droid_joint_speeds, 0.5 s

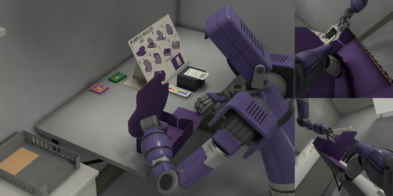R joints 23 32 20 83 121 -81 -94, 425 -283 15, 39 68 -62, 30 54 78, 42, tips 15 18 125, 21 76 125, 4 76 125, -13 76 122. L joints 62 30 -41 104 66 -66 -42, 481 17 17, 16 -13 -98, -12 98 -15, 0, tips 11 -43 122, 22 -46 124, 3 -53 125, -13 -51 122. Torso joints 376. Base. Camera -322 1396 1273, 45 -71 -54, -85 -53 0

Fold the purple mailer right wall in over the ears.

[0.03, 0.06, -0.06, 0.47, -0.02, 0.12, 0.43, 0.56, 0.000, 0.000, 0.000, 0.000, 0.000, 0.000, 0.000, 0.000, 0.000, 0.000, 0.000, 0.000, 0.00, 0.00, 0.00, 0.00, 0.00, 0.00, 0.00, 1.00, 0.000, 0.000, 0.000, 0.000, 0.000, 0.000, 0.000, 0.000, 0.000, 0.000, 0.000, 0.000, 0.000, 0.000, 0.000, 0.000]
